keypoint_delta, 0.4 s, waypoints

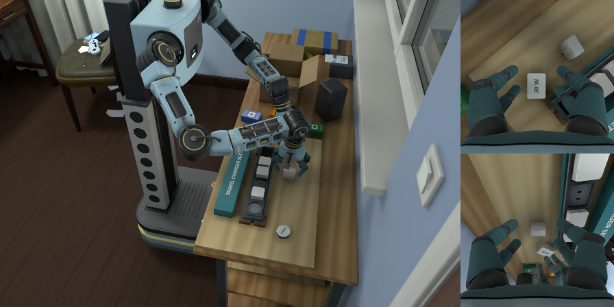R 203 915 891, 4 99 16, -95 -1 32, 57, tips 19 -37 131, 19 37 131, -19 37 131, -19 -37 131. L 235 951 1057, 29 88 -37, -79 0 -62, 58, tips 19 37 131, 19 -37 131, -19 -37 131, -19 37 131. Base. Camera 1045, 0 69 72, 100 0 0

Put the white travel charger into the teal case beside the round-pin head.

R500500500504500499496500502t500500500i500500500m500500500r500500500 L501540500504499502497498497t500500499i500500500m500500500r500500500 B500500500
